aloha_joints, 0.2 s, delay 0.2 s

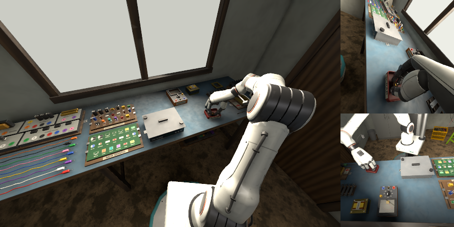R joints 24 28 86 12 90 -139, 619 -102 26, 1 0 -100, 25 97 0, 14, tips 22 46 177, 34 80 178, 9 82 178, -15 60 80, -31 59 72. Torso joints 338. Base. Head 4 45. Camera 22 162 606, 70 5 -71, 8 -100 0
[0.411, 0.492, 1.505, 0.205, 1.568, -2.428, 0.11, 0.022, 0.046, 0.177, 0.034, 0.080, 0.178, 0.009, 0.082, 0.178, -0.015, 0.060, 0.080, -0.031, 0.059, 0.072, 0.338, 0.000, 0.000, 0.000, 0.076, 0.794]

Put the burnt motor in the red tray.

[0.410, 0.490, 1.506, 0.205, 1.568, -2.427, 0.13, 0.022, 0.043, 0.177, 0.034, 0.083, 0.178, 0.009, 0.085, 0.178, -0.015, 0.061, 0.079, -0.030, 0.059, 0.072, 0.338, 0.000, 0.000, 0.000, 0.077, 0.794]
